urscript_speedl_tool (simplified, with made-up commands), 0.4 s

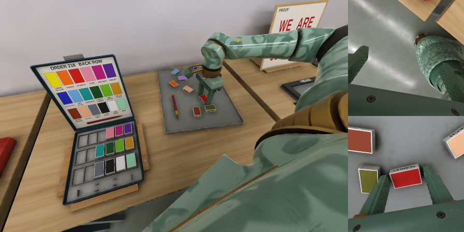R 134 412 417, 1 100 -1, -41 1 91, 53. L -452 244 -157, 0 100 0, 78 0 63, 110. Base. Head -39 53. Camera 437, 0 80 61, 100 0 0

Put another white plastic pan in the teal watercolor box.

right: speedl(in_tool([-0.001, 0.000, 0.002, 0.00, 0.00, 0.00]), a=5)
right: rq_move(186)
left: speedl(in_tool([0.000, 0.000, 0.000, 0.00, 0.00, 0.00]), a=5)
left: rq_move(0)
set_base([0.000, 0.000, 0.000])
set_head([0.00, 0.00])
